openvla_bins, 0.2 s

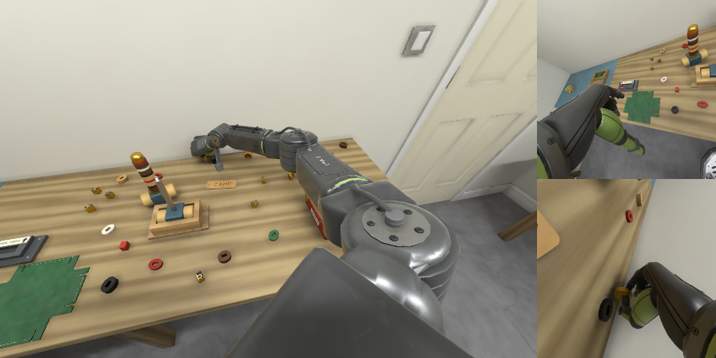R -264 -100 849, -4 12 99, -100 5 -5, 0, tips 18 35 106, 19 54 108, 6 43 69, -9 40 61, -21 39 55. L -416 119 208, 0 70 71, 74 48 -48, 72, tips 15 12 123, 15 -106 124, 6 -44 74, -10 -40 66, -21 -39 59. Base. Head -48 45. Camera 553, 0 -70 -71

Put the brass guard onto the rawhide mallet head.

128 127 123 128 128 128 1 128 128 128 128 128 128 128 128 126 128 128 127 127 127 127 128 128 128 128 128 128 190 128 128 128 128 128 128 128 128 128 128 128 128 128 128 128 128 128 128 128 128
